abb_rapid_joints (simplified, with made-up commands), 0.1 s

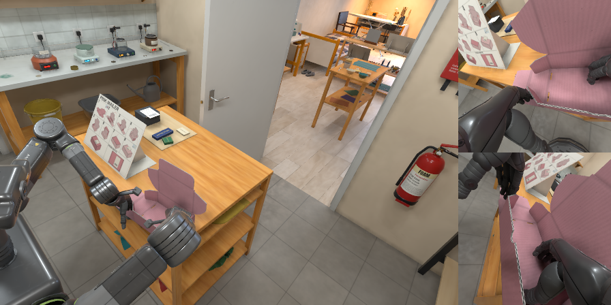R joints 128 11 -146 98 -22 8 145, 505 -7 867, 1 1 -100, 50 87 1, 72, tips 15 2 124, 21 89 125, 4 89 125, -13 89 122, -28 91 108. L joints 120 36 -113 129 80 -86 142, 391 132 910, -7 -25 -97, -65 -72 23, 96, tips 15 12 123, 20 -104 124, 4 -106 125, -13 -107 122, -28 -104 102. Torso joints 231. Base. Camera 98 -566 1807, 63 49 -60, 67 -73 11
T_ROB_R: MoveAbsJ [128.2,11.1,-146.5,97.9,-22.2,8.2,144.9], v10, fine, tool0;
T_ROB_R: g_MoveTo 71.9;
T_ROB_R: Set_thumb [15.1,2.1,124.2];
T_ROB_R: Set_index [21.2,88.9,125.5];
T_ROB_R: Set_middle [4.3,89.0,125.0];
T_ROB_R: Set_ring [-12.6,89.2,121.9];
T_ROB_R: Set_little [-27.7,91.2,108.5];
T_ROB_L: MoveAbsJ [119.6,36.0,-112.9,129.2,79.9,-85.9,142.5], v10, fine, tool0;
T_ROB_L: g_MoveTo 96.0;
T_ROB_L: Set_thumb [15.2,12.1,123.0];
T_ROB_L: Set_index [20.0,-104.2,124.2];
T_ROB_L: Set_middle [4.1,-106.1,125.3];
T_ROB_L: Set_ring [-12.8,-106.8,121.5];
T_ROB_L: Set_little [-28.1,-104.4,102.2];
Set_torso [231.1];
Set_base [0.0,0.0,0.0];

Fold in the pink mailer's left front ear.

T_ROB_R: MoveAbsJ [126.9,11.9,-146.4,98.4,-22.7,6.9,144.2], v80, fine, tool0;
T_ROB_R: g_MoveTo 69.3;
T_ROB_R: Set_thumb [15.1,5.8,124.3];
T_ROB_R: Set_index [21.3,89.1,125.5];
T_ROB_R: Set_middle [4.3,89.5,125.5];
T_ROB_R: Set_ring [-12.6,89.4,122.0];
T_ROB_L: MoveAbsJ [119.8,36.0,-112.4,123.6,82.2,-81.0,127.2], v300, fine, tool0;
T_ROB_L: Set_thumb [15.0,12.1,122.9];
T_ROB_L: Set_index [20.8,-105.4,123.9];
T_ROB_L: Set_middle [4.2,-106.4,125.1];
T_ROB_L: Set_ring [-12.8,-107.0,121.5];
